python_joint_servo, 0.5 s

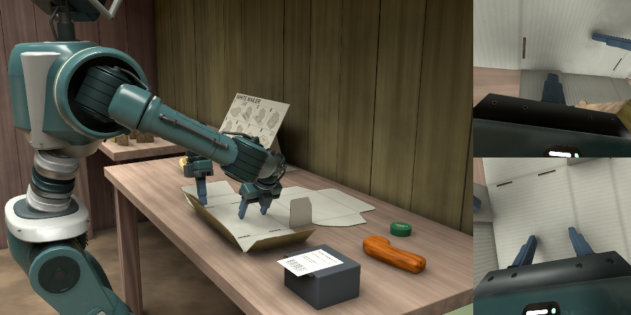R joints 60 22 -84 71 89 -53 -49, 509 -11 18, 2 52 -86, 100 -3 0, 63. L joints 69 38 -98 105 76 -61 64, 391 81 46, -3 -27 -96, -6 -96 27, 0. Torso joints 428. Base. Camera -193 -1217 543, 46 85 -25, 88 -48 -1
right.servo_j([1.045, 0.387, -1.461, 1.231, 1.548, -0.926, -0.849])
right.gripper.move(0.063)
left.servo_j([1.210, 0.663, -1.705, 1.839, 1.327, -1.067, 1.125])
left.gripper.move(0.000)
torso.move(0.428)
base.move(0.000, 0.000, 0.000)

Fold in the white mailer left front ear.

right.servo_j([1.034, 0.377, -1.471, 1.211, 1.542, -0.925, -0.857])
right.gripper.move(0.064)
left.servo_j([1.215, 0.682, -1.679, 1.744, 1.380, -1.057, 0.994])
